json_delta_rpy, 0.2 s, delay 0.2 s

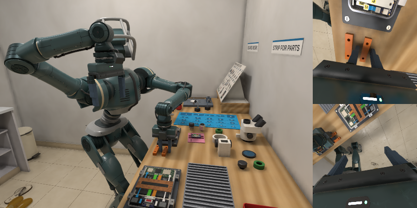R 337 -343 332, 0 0 -100, 0 -100 0, 110. L 393 -90 16, -1 1 -100, 95 30 0, 32. Base. Camera 808 -750 484, -54 79 -29, 83 55 -5

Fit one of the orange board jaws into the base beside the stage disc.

{"left": {"grip": 0.00}}
